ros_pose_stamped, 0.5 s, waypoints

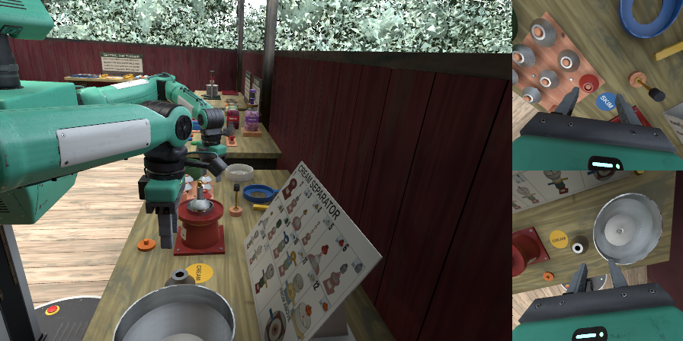R 456 -294 211, 0 -1 -100, -7 -100 1, 41. L 531 237 109, 0 0 -100, 66 -75 0, 70. Base. Camera 533 -791 537, 15 92 -37, 99 -13 6
right_pose: {position: {x: 0.4558, y: -0.2937, z: 0.2105}, orientation: {x: 0.999, y: -0.035, z: 0.002, w: 0.004}}
right_gripper: {position: 0.0410}
left_pose: {position: {x: 0.5307, y: 0.2370, z: 0.1085}, orientation: {x: -0.937, y: -0.350, z: 0.001, w: 0.001}}
left_gripper: {position: 0.0699}
base: {forward: 0.0000, left: 0.0000, turn_left: 0.000}

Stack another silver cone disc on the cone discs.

right_pose: {position: {x: 0.4559, y: -0.2934, z: 0.2106}, orientation: {x: 0.999, y: -0.035, z: 0.002, w: 0.005}}
left_pose: {position: {x: 0.5067, y: 0.3216, z: 0.0539}, orientation: {x: -0.936, y: -0.351, z: 0.001, w: 0.003}}
